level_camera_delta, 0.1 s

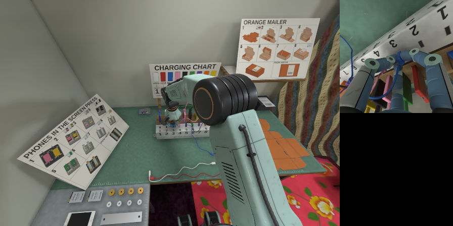R 29 597 487, 11 99 0, -48 5 88, 2, tips 0 -2 146, 16 7 142, -3 6 146. Base. Camera 695, 0 71 71, 100 0 0

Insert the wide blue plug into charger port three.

R502508500503497502525t500525481i475487483m531478469 B500500500
